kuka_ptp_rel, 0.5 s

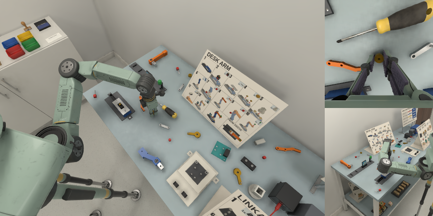R joints -22 107 83 116 72 88 -48, 562 -266 24, 0 0 -100, -72 -69 1, 23. Torso joints 590. Base. Camera 177 -476 795, 47 18 -86, 27 -96 -5

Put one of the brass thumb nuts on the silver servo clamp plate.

PTP_REL {A1 -0.63, A2 3.75, A3 -5.34, A4 -2.99, A5 -5.55, A6 3.92, A7 0.14}
GRIP(0.8)
